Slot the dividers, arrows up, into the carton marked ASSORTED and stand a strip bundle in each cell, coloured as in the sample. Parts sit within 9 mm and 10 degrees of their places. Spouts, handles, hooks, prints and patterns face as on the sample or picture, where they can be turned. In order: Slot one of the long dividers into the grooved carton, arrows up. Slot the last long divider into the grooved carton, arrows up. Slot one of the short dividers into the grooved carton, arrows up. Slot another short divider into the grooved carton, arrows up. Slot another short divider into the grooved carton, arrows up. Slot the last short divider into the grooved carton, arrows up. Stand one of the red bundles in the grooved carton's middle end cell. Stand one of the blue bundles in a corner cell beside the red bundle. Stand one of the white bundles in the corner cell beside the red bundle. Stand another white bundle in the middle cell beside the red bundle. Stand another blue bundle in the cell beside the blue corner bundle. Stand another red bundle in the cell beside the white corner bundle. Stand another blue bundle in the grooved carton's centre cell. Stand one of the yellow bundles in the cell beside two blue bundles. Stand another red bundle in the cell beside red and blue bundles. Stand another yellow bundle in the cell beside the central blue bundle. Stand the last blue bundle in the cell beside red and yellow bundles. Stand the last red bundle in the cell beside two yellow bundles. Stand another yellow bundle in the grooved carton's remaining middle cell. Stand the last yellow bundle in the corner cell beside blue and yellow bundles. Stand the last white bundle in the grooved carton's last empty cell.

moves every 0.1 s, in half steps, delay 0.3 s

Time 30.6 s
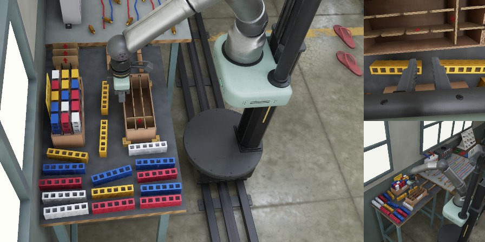C554 R477787479500600500514500401023e551685502

R424482561
R424484561
R424486563
R424494563
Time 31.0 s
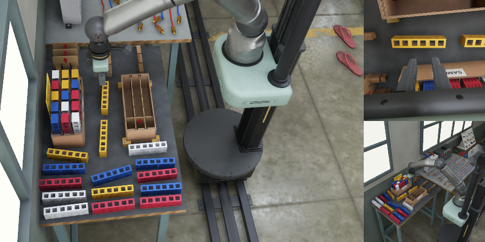C554 R459783493500600500514500401023e540689507

R424504563
R424516561
R429524558
R442524547
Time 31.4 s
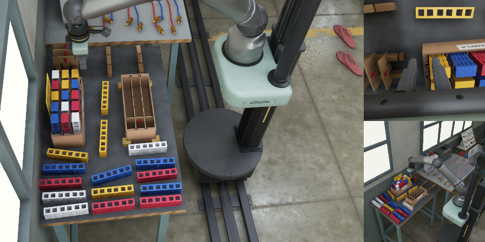C554 R442781507500600500513500401023e527697513

R458518534
R477510517
R493504504
hold
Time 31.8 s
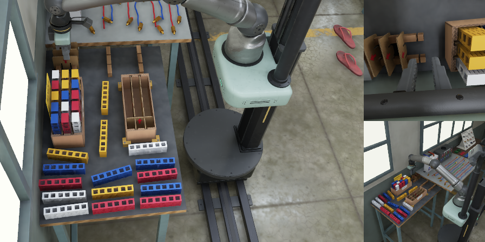C554 R428785518500600500514500401023e516709519

hold
R497510520e496506501
R494524538
R495538544
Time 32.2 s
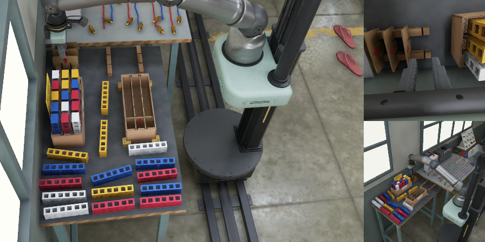C554 R426786519500600500514500401023e515709520

R497544536
R498546522
R498544508
R500540500
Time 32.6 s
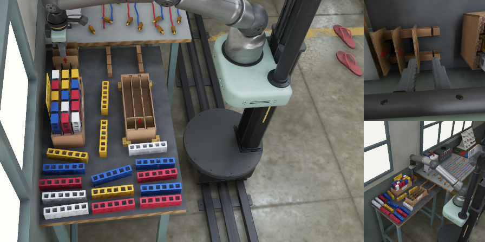C554 R425792527500600500514500401023e513712522

R500536500
R500522500
hold
hold
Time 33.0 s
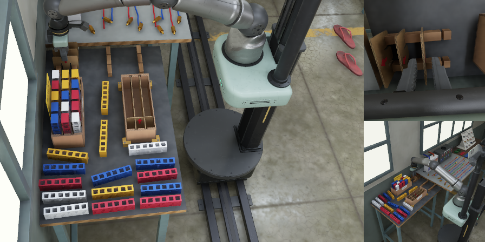C554 R425802529500600500514500401023e511716522

R500498500500500500477
hold
hold
hold
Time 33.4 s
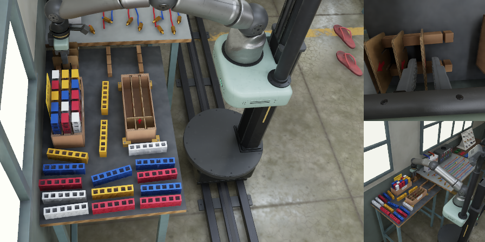C554 R425804529500600500514500401020e511716522

hold
hold
R500476500
R502452499
R518438486
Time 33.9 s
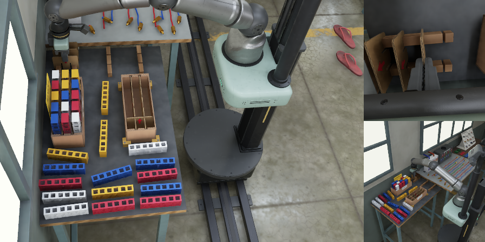C554 R425804529500600500513500401002e511716522

R537436470
R558446453
R570462446e560438460
R575470441
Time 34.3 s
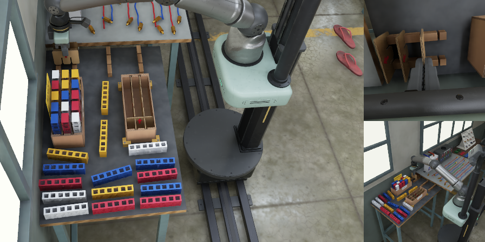C554 R429791526500600500514500401002e516707521

R576470439
R575474441
R578480440
R578486438
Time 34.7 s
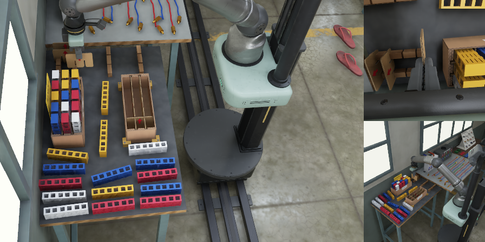C554 R445783513499600500513500401002e531693513

R578490438
R578496438
R578500438
R578502438
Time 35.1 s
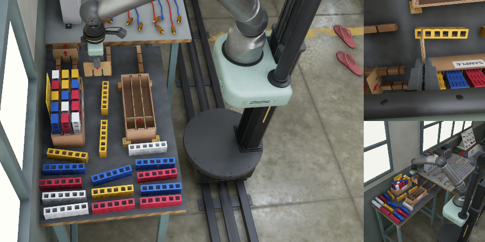C554 R463780499500600500513500401002e545684510

R578502438
R578502438e551484487
R575504441
R563504450
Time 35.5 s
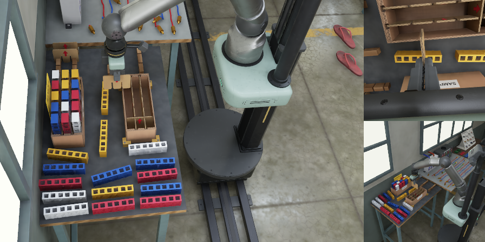C554 R481780486500600500513500401002e557678508

R546502465
R524502481
hold
hold
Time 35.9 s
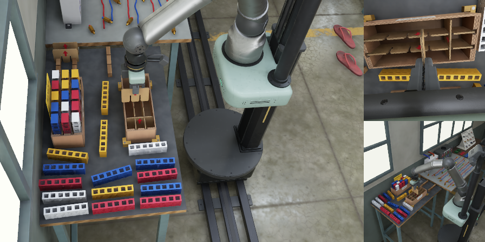C554 R495781475500600500513500401002e566676506

hold
R500514500
R500528500
R500532500
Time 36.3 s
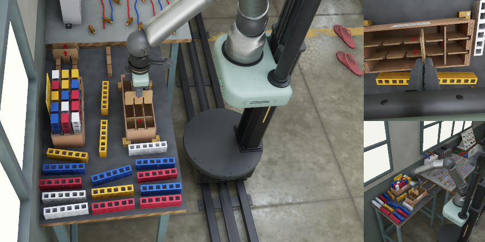C554 R495781474500600500513500401002e566676506

R500532500500502500500
R500542500
R500554500
R500562500
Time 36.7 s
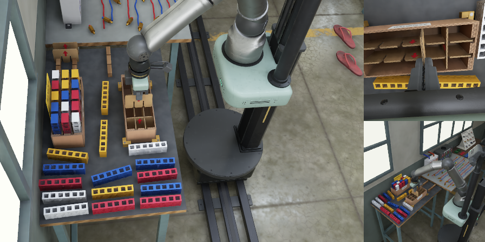C554 R495788474500600500513500401002e564678503

R500560500
R502548501
R500532500
R500518500
